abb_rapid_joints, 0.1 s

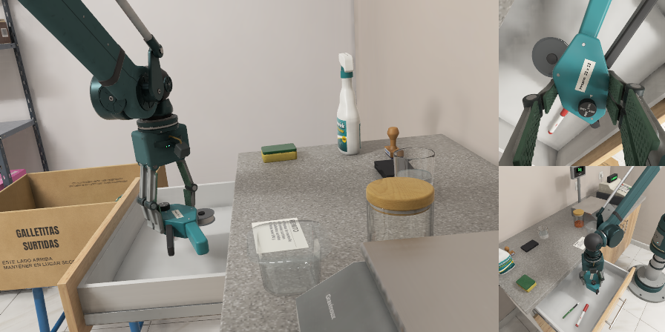R joints -29 45 132 0 90 -57, 844 445 874, 1 0 -100, -100 7 -1, 83. Torso joints 175. Camera 306 -412 1287, 65 70 -30, 71 -70 -10
MoveAbsJ [-28.6,44.9,131.9,0.1,89.5,-57.2], vmax, fine, tool0;
g_MoveTo 83.4;
Set_torso [174.7];

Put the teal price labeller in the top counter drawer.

MoveAbsJ [-28.7,47.9,134.9,-0.1,89.9,-57.2], vmax, fine, tool0;
g_MoveTo 73.7;
